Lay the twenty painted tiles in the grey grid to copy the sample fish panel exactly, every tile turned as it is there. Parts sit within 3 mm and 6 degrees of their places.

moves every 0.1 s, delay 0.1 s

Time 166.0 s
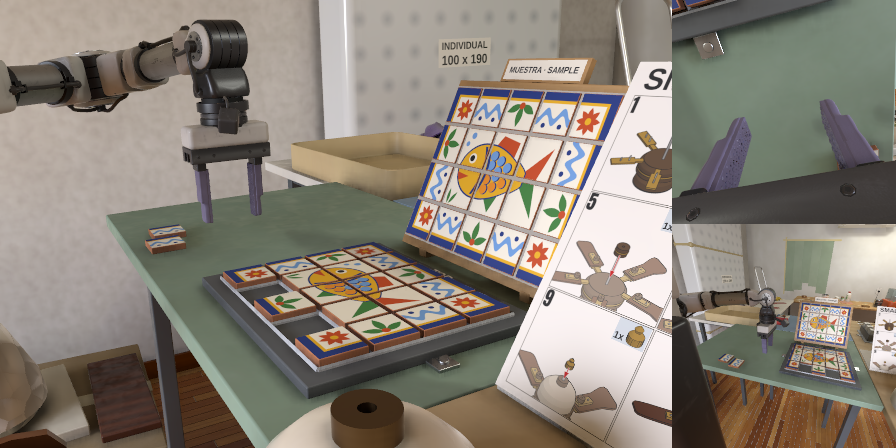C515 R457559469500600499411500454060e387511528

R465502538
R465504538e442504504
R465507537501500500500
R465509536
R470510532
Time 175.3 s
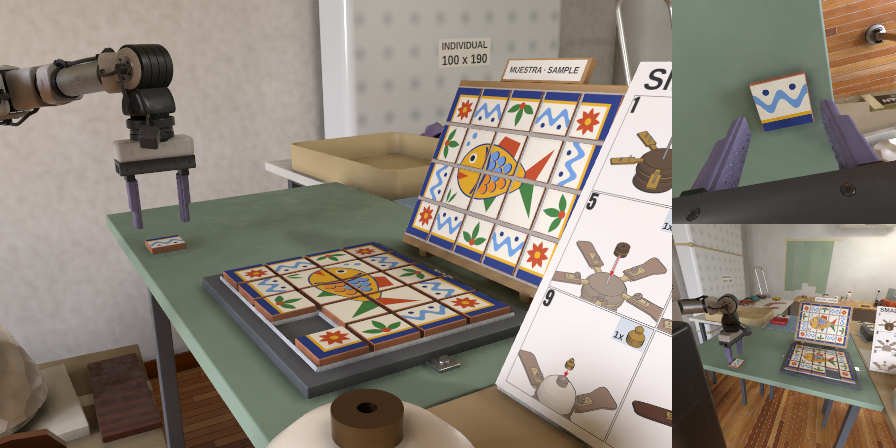C515 R430565484500600499411500454060e353515529

R501512500
R501515500
R500513500
R500510500
R500507500
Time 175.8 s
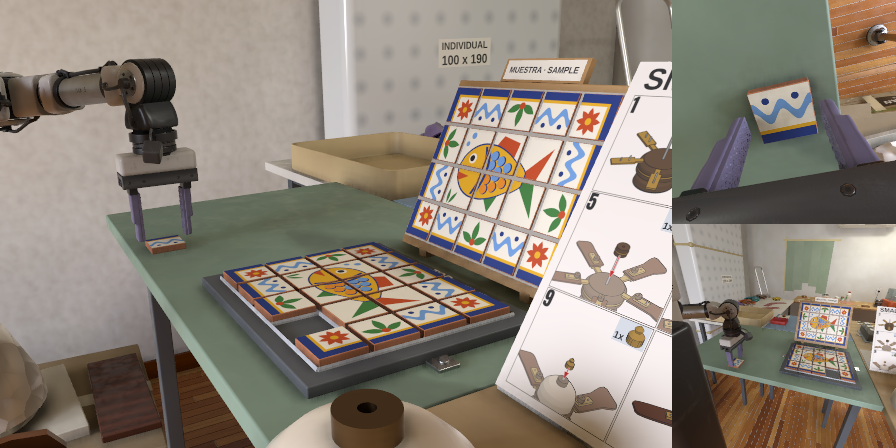C515 R430571484500600499411499454060e353519529

R500504500
R500501500499500500487
hold
R500500500
hold
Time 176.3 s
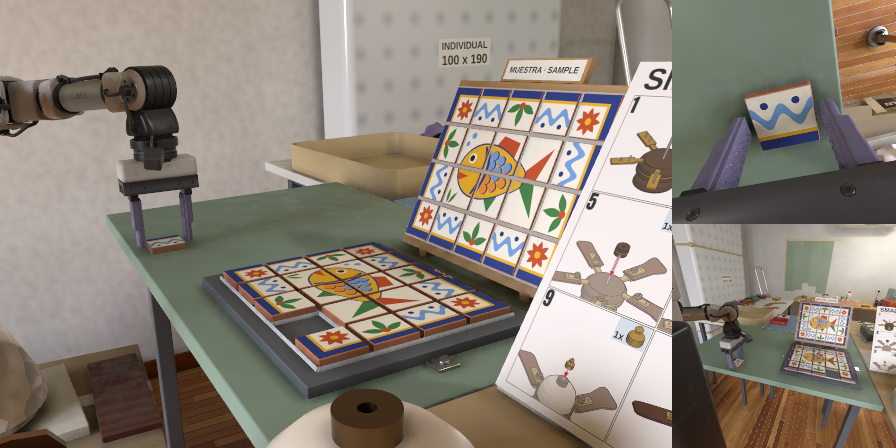C515 R430573484500600499411499454056e352519528

hold
hold
R500499500500500500494
R500493500
R501486499500499500500
R505482492500495500500
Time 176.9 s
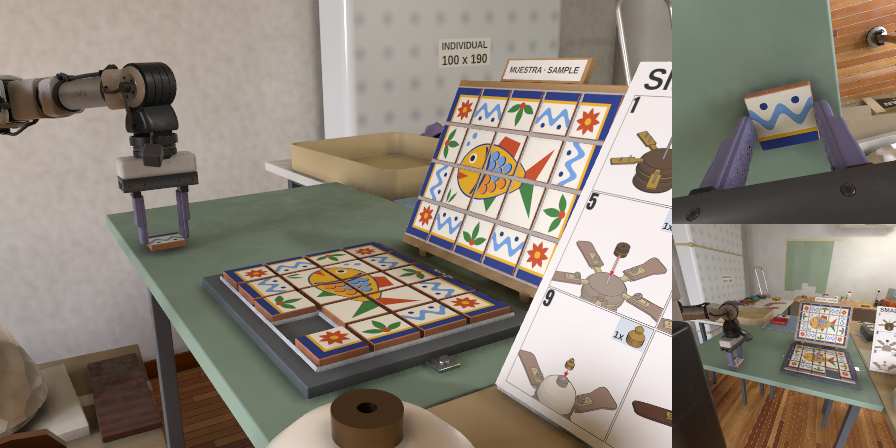C515 R430570484500600499412499453051e353518529

R510482484500490501500
R516486475501485501500e537486505
R521490468500481500500
R525493461500479500500
R528496458500479500500
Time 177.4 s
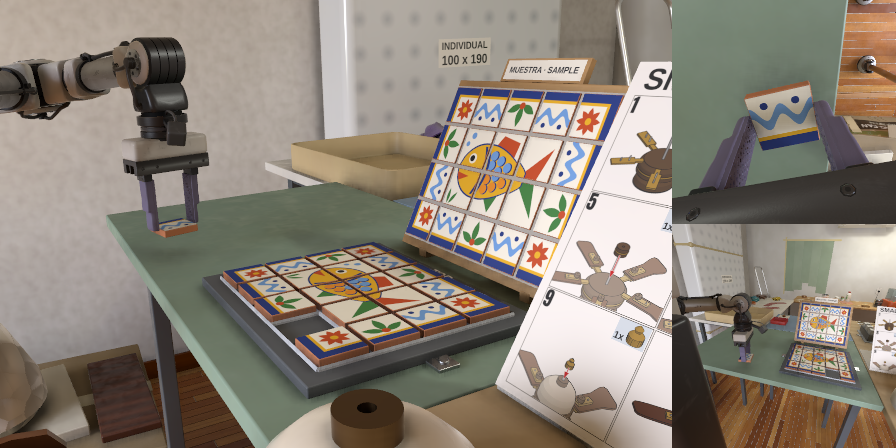C515 R440563469499600499429499430051e375512530

R529498456500479500500
R529499456500478500500e562493484
R529500456500478499500e559493480
R529500456500479499500
R529500456499479500500
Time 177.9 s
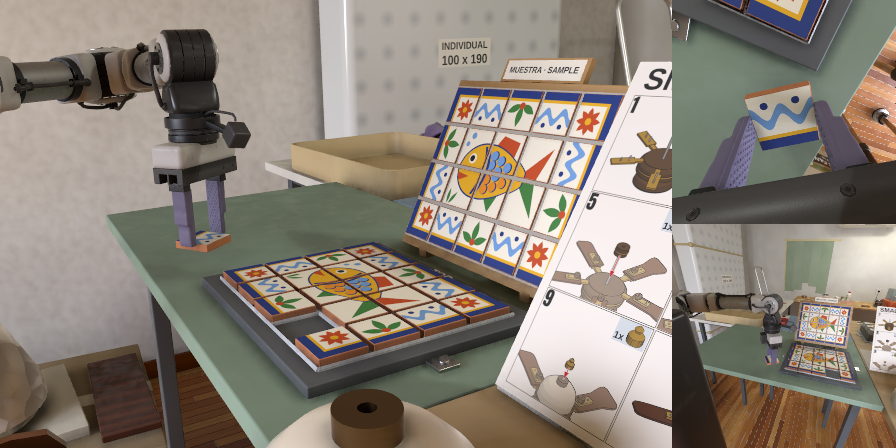C515 R457562446500600500462500407051e408509521

R529500456499479500500e549493469
R529500456500479499500
R529499456500479499500
R529499456499478500500
R528501457500478500500e535496462
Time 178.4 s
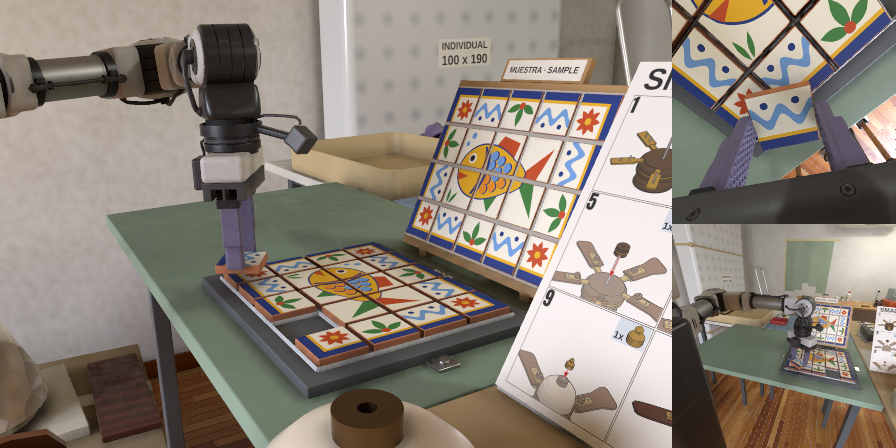C515 R473562422499600499502499400051e434507502

R529502457500479499500
R528502457500480499500
R525502462500480499500
R521502470500481499500e517498469
R514501479499486500500
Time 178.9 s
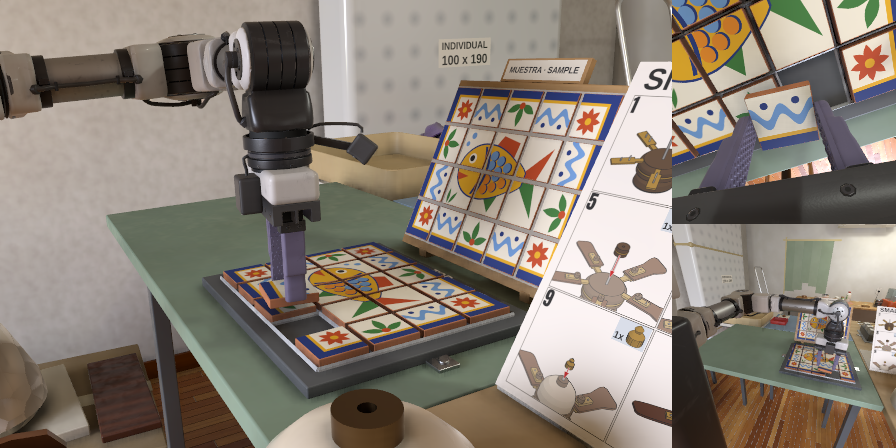C515 R488563401500600500539500408051e449506481

R509500487499491500500
R505501494500495500500
hold
R500500500
hold
R500500500
R500504500
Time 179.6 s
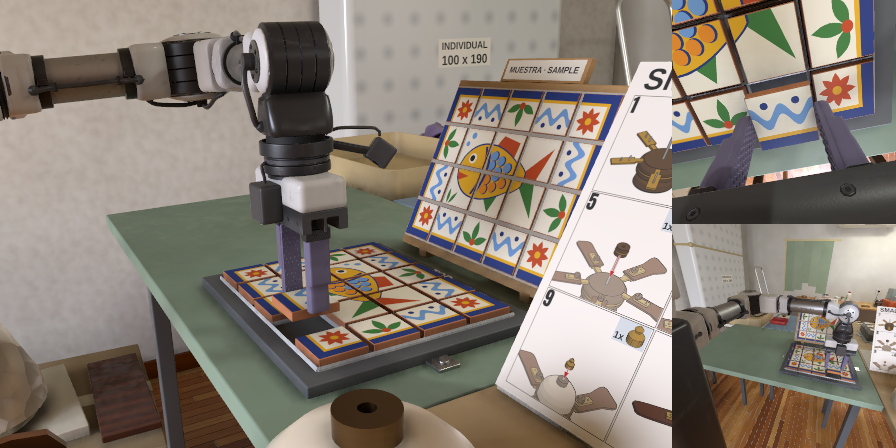C515 R490564397500600500547500412051e451506477

R500508500
R499510500
R499510500
R500507500
R501504500
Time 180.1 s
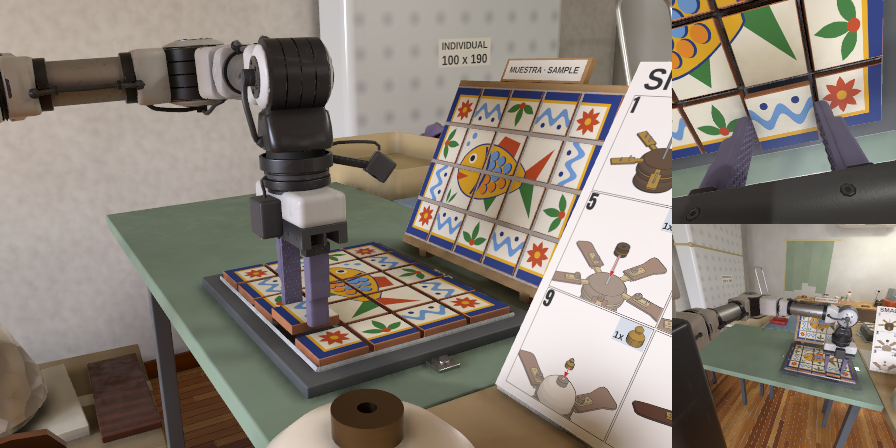C515 R490568397500600500547500412051e451509478

R500502500
R500502500500500499510
R500501501500500499509
R500500501500500500500
hold
